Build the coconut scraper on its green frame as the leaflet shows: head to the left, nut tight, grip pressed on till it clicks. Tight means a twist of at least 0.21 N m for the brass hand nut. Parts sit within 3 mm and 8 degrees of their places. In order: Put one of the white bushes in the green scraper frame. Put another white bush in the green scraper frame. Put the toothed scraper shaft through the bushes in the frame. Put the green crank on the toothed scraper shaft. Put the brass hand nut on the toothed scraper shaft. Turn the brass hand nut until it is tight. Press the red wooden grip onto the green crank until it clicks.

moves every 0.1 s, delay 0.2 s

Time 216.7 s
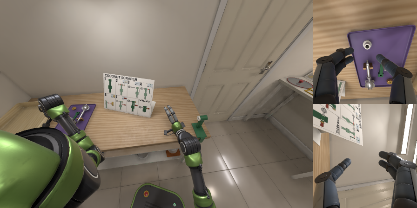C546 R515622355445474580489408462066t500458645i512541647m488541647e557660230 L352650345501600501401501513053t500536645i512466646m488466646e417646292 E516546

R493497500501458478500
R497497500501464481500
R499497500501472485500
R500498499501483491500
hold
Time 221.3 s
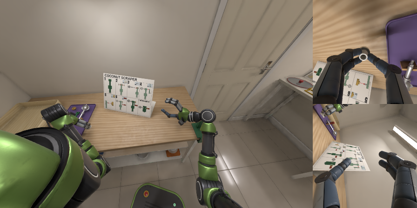C546 R515612356414476544533407514066t500458645i512541647m488541647e561653260 L386654346538590523412528538010t500513645i512484646m488487646e428654280 E516546

R524493491459505520500 L584502494507515480500
R524497489459504519500 L584500493506515481500
R524501488458504518500 L584499493505514482500
R524506486458504518500 L584498492504514482500
R523510484458504518500 L584496491503513483500
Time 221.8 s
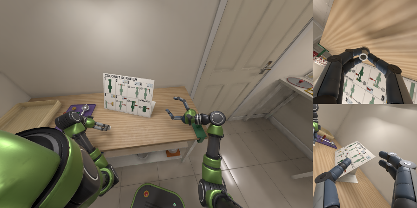C546 R525609354424484562558441556066t500458645i512541647m488541647e563654257 L420655345564574521431544557010t500513645i512485646m488487646e440658270 E516546

R522514482457504517500 L584494491503513483500
R520516480457504517500 L583492490502513483500
R518518479457504516500 L583491490501513483500
R516520477457503517500 L583490489500512483500
R513522476457503517500 L583488489500512483500
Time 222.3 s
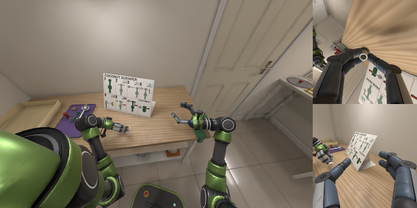C546 R533615347429507570570496571066t500458645i512541647m488541647e564656250 L454653342582557509454555570010t500513645i512485646m488487646e449660260 E516546

R511522475458503518500 L582487488499512483500
R509522474458502518500 L582485488499512483500
R507521474458502519500 L582484488498511483500
R506520474458502520500 L581482487497511483500
R505518474459501521500 L581481486496511482500
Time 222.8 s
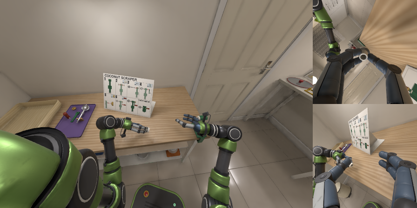C546 R538625338427530561566553553066t500458645i512541647m488541647e563658242 L487647337593537494479563575010t500513645i512485646m488487646e451660255 E516546

R505516475460501522500 L579480486495512481500
R505514477461501523500 L575479486494512479500
R505511479462500525500 L563481488494511479500
R506509481462500527500 L544486491494510480500
R507507484464499529500 L526492495495507485500
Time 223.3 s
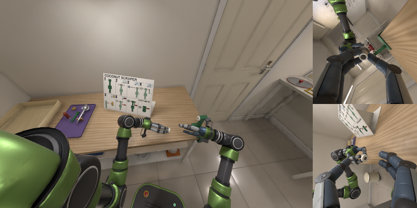C546 R540632328417536544544589511066t500458645i512541647m488541647e560660233 L518639332597512477509570571010t500513645i512485646m488487646e451660257 E516546

R509506488465499530500
R509505492468499532500 L504498499
R510505497470499534500
R507506501476499530500 L500499499500500499500
R502507504484499521500
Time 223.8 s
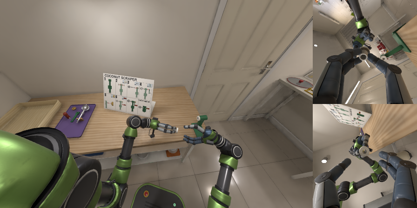C546 R544634323405511528499592462066t500458645i512541647m488541647e557660226 L525637331596498471522571567010t500513645i512485646m488487646e451660258 E516546

R498505505492500512500
R497503503
hold
R499500500500500500500
hold
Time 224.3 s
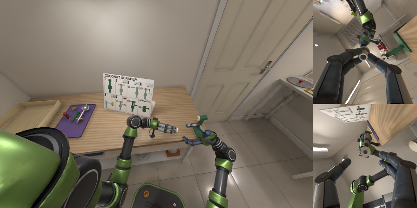C546 R544635325404500528486587452066t500458645i512541647m488541647e556660224 L525637331596497471523571567010t500513645i512485646m488487646e451660258 E516546

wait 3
R499499499
hold
hold
R490500502t500505500i500495500m500495500
R481500505
R476500506t500505500i500495500m500495500
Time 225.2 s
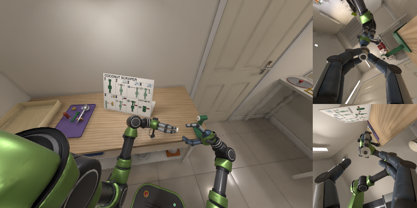C546 R543635325404500527486587452066t500458645i512541647m488541647e556660224 L525636331596497471523571567010t500513645i512485646m488487646e451660258 E516546

R477500506t500505500i500495500m500495500
R479499505t500505500i500495500m500495500
R482499504t500505500i500495500m500495500
R487499503t500505500i500495500m500495500
Rt500505500i500495500m500495500
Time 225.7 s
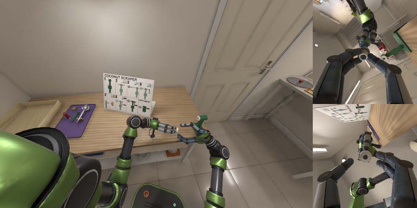C546 R535636328404500527486587452050t500466645i512533647m488533647e556660223 L525636331596497471523571567010t500513645i512485646m488487646e451660258 E516546

Rt500505500i500495500m500495500
Rt500505500i500495500m500495500
Rt500505500i500495500m500495500
Rt500505500i500495500m500495500
Rt500505500i500495500m500495500
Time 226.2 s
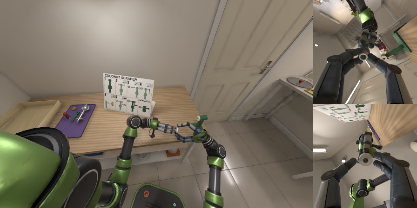C546 R532636328404500527486587452034t500474645i512525647m488525647e556660223 L525636331596497471523571567010t500513645i512485646m488487646e451660258 E516546

Rt500505500i500495500m500495500
Rt500505500i500495500m500495500
Rt500500499i500499500m500495500
Rt500503499i500497499m500498499
Rt500508497i500493498m500494498
Rt500512496i500490497m500492497 L499500499
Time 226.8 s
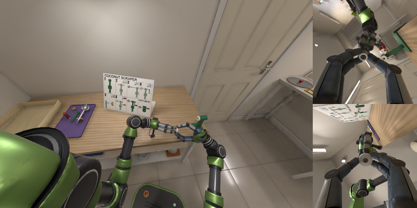C546 R532636328404500527486587452026t500478645i512521647m488520647e556660223 L525636331596497471523571567010t500513645i512485646m488487646e451660258 E516546

Rt500509497i500492498m500494498
Ri500492497m500493497 L499500499501500500500t500496499i500504499m500503499
Rt500509497i500491497 L499499499502500500500t500501500i500501500m500501500
Lt500502500i500498500m500499500
L499499499500500500500t500503500i500497500m500497500
